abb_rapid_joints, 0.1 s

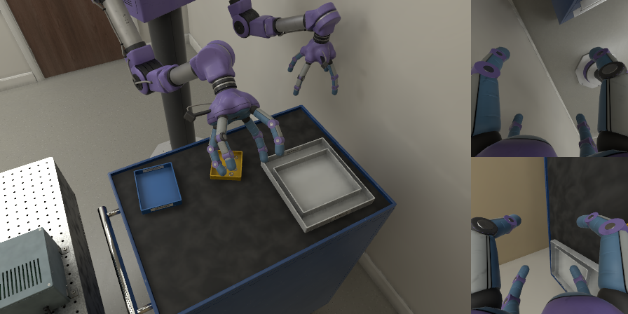R joints 34 6 94 11 -90 -88, 810 -389 1105, 76 -35 -55, -5 81 -59, 150, tips 0 -86 179, 83 0 179, 0 84 179, -84 0 179. L joints 27 0 92 106 164 -164, 604 258 891, 0 0 -100, 0 -100 0, 195, tips 0 110 179, 110 0 179, 0 -110 179, -110 0 179. Camera 1148 -818 1756, -43 48 -76, 73 68 2
T_ROB_R: MoveAbsJ [34.4,5.7,94.3,11.1,-90.2,-87.9], vmax, fine, tool0;
T_ROB_R: g_MoveTo 150.3;
T_ROB_R: Set_thumb [0.0,-86.1,179.2];
T_ROB_R: Set_index [83.3,0.2,179.2];
T_ROB_R: Set_middle [0.2,83.8,179.3];
T_ROB_R: Set_ring [-84.0,0.0,179.5];
T_ROB_L: MoveAbsJ [26.7,0.1,91.6,106.0,163.9,-164.1], vmax, fine, tool0;
T_ROB_L: g_MoveTo 195.4;
T_ROB_L: Set_thumb [0.0,109.8,178.8];
T_ROB_L: Set_index [109.9,0.0,178.8];
T_ROB_L: Set_middle [0.0,-109.9,178.8];
T_ROB_L: Set_ring [-109.9,0.0,178.8];

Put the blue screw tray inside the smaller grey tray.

T_ROB_R: MoveAbsJ [30.4,12.3,100.4,18.4,-94.6,-84.6], vmax, fine, tool0;
T_ROB_R: g_MoveTo 152.8;
T_ROB_R: Set_thumb [0.0,-86.4,179.1];
T_ROB_R: Set_index [85.3,0.2,179.1];
T_ROB_R: Set_middle [0.2,86.1,179.1];
T_ROB_R: Set_ring [-85.9,0.0,179.3];
T_ROB_L: MoveAbsJ [26.7,0.0,91.6,105.9,163.8,-164.1], vmax, fine, tool0;
